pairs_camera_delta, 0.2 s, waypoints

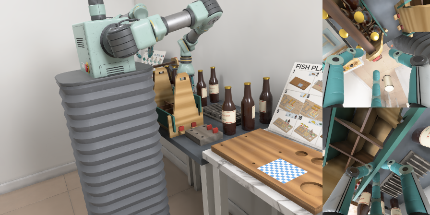R 126 -80 1375, 1 96 27, 90 -13 42, 15, tips 0 -9 148, 16 10 146, -16 10 147. L -85 -306 1551, 13 95 29, 44 21 -87, 63, tips 0 39 147, 34 -20 147, -34 -20 147. Base. Camera 538, -11 -94 -31

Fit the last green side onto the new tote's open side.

R: position x=+3 y=+33 z=+11 rotation rx=+0.1 ry=+0.0 rz=-0.1 grip=-15 thumb thumb_x=+0 thumb_y=+11 thumb_z=-5 index index_x=-3 index_y=-9 index_z=-3 middle middle_x=+3 middle_y=-8 middle_z=-2 | L: position x=+0 y=+0 z=+0 grip=-1 thumb thumb_x=+0 thumb_y=+1 thumb_z=+0 index index_x=+0 index_y=-1 index_z=+0 middle middle_x=-1 middle_y=+0 middle_z=+0 | base forward=+0 left=+0 turn_left=+0.0
